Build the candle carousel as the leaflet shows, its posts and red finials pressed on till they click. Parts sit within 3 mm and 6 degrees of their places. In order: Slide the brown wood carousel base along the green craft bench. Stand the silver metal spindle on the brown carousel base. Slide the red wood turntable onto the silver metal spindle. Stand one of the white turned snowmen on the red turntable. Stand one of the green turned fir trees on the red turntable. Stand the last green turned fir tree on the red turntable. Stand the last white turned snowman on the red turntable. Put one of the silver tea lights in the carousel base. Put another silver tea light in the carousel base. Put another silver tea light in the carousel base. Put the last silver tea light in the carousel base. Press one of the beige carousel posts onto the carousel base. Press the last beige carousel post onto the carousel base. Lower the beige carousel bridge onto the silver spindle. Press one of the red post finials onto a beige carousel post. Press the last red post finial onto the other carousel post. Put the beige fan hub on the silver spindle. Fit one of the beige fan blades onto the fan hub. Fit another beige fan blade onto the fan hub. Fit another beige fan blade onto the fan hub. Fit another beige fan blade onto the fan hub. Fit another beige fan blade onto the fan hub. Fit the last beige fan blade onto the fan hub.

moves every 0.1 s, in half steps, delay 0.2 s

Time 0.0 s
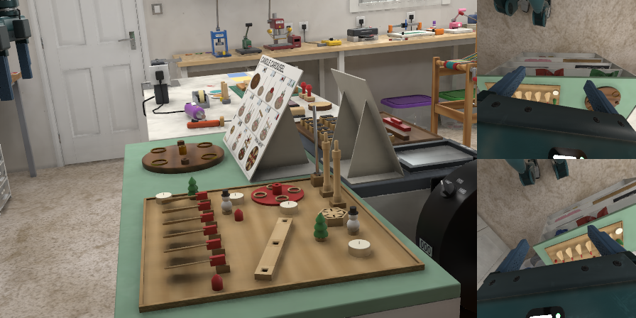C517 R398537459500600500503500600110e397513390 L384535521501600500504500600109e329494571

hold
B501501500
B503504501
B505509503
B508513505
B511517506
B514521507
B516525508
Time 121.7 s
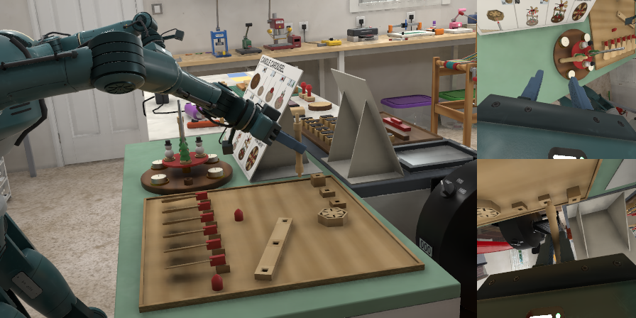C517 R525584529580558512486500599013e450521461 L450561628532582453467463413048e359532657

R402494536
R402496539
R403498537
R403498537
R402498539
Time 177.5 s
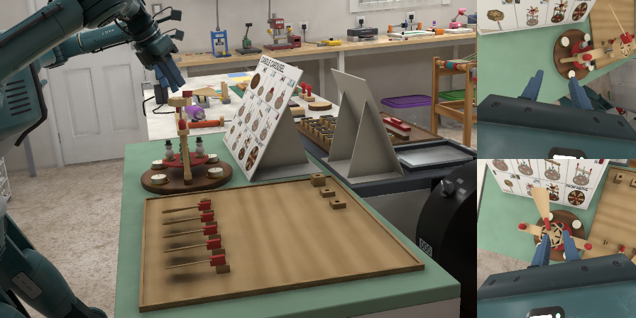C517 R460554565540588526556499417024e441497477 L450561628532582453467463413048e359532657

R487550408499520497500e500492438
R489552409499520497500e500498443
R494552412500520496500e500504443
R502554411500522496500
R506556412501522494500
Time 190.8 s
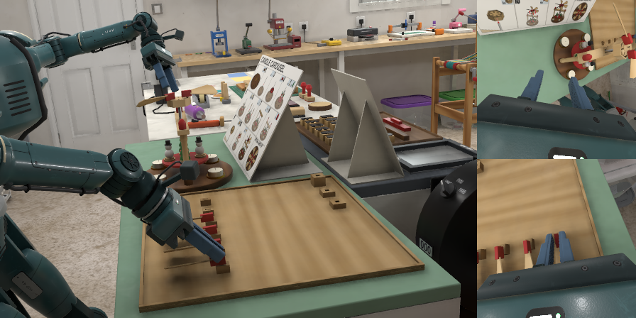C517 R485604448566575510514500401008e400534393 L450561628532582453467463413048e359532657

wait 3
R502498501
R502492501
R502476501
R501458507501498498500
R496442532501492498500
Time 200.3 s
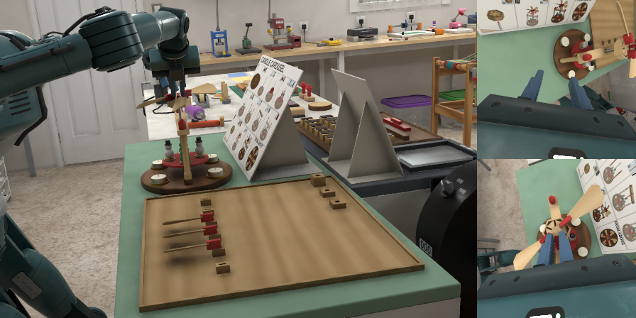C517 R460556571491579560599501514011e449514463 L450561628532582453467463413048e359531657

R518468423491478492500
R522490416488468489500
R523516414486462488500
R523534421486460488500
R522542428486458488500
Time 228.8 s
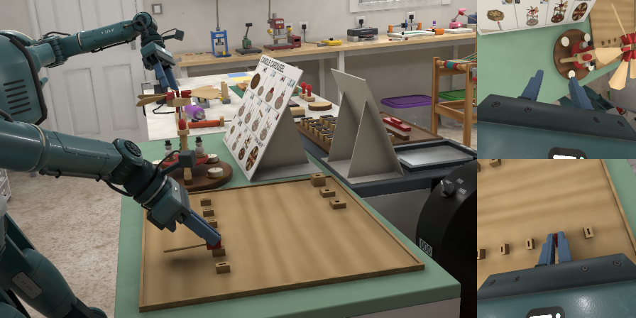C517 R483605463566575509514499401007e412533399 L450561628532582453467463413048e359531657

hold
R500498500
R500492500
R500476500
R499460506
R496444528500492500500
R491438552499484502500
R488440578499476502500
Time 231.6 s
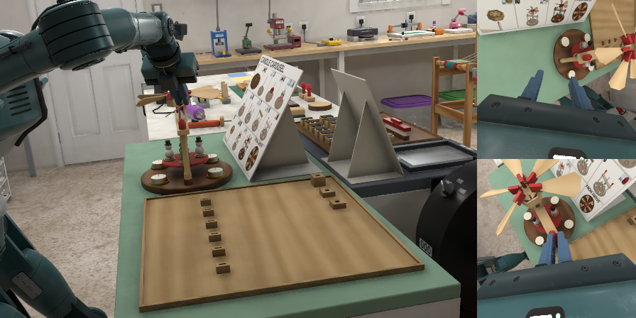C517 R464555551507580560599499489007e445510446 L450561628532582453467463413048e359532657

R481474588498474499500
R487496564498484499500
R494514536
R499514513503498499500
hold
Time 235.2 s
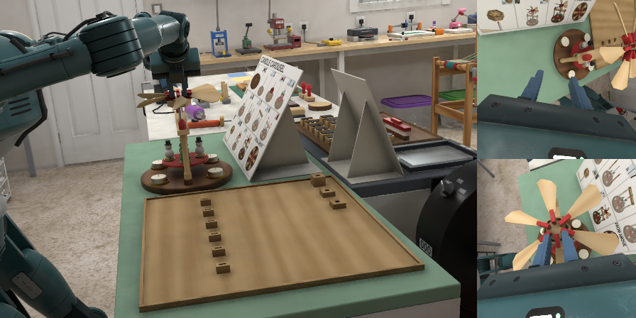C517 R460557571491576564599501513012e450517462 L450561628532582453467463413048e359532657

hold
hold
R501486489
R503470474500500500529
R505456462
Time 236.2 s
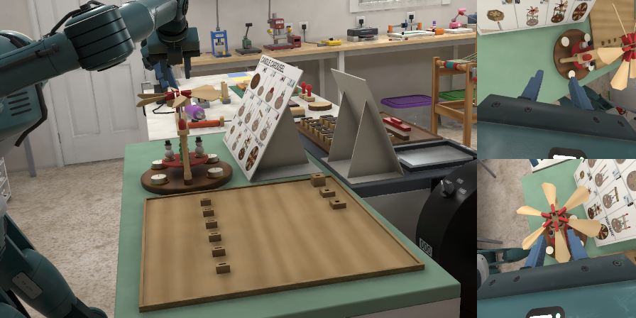C517 R462542557491576564599500513040e447512450 L450561628532582453467463413048e359532657

R506480464
R502500488
R500508500
hold
hold
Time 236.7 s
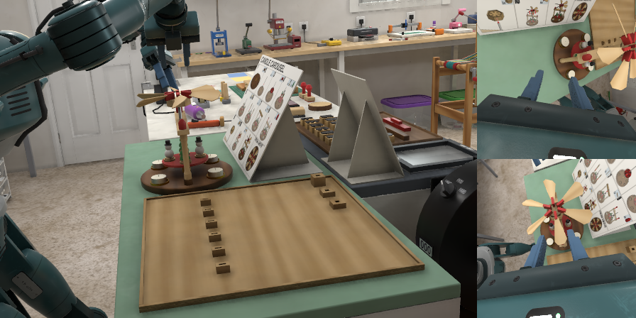C517 R463537549491576564599501513040e445511444 L450561628532582453467463413048e359532657

hold
hold
hold
hold
hold
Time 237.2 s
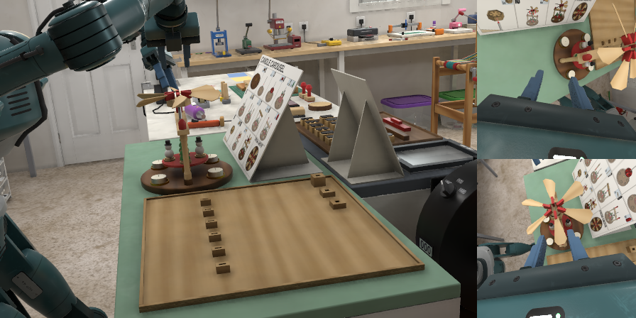C517 R463537549491576564599501513040e445511444 L450561628532582453467463413048e359532657

hold
hold
hold
hold
hold
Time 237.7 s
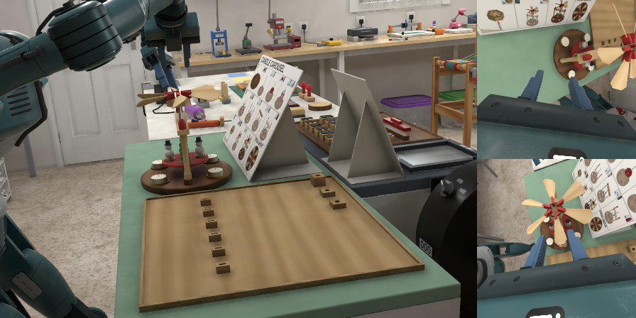C517 R463537549491576564599501513040e445511444 L450561628532582453467463413048e359532657

done
